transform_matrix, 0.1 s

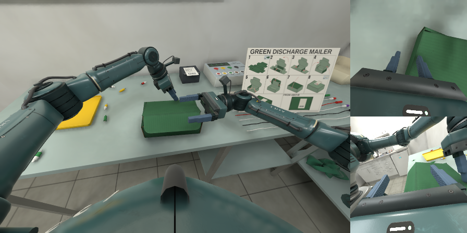R 425 -41 156, -20 98 0, 98 20 -9, 110. L 591 3 94, 11 -45 -89, -98 -21 -1, 43. Base. Head 0 46. Camera 107 1 441, 70 0 -72, 0 -100 0
right matrix: 0.087 0.976 -0.198 0.425 0.022 0.197 0.980 -0.041 0.996 -0.090 -0.004 0.156; gripper: 0.110
left matrix: 0.185 -0.977 0.107 0.591 -0.866 -0.213 -0.453 0.003 0.465 -0.009 -0.885 0.094; gripper: 0.043
base: 0.000 0.000 0.000
head: -0.001 0.801

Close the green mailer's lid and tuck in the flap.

right matrix: 0.090 0.976 -0.198 0.427 0.021 0.197 0.980 -0.042 0.996 -0.093 -0.003 0.154
left matrix: 0.184 -0.978 0.097 0.583 -0.875 -0.208 -0.438 -0.001 0.448 -0.004 -0.894 0.068; gripper: 0.045
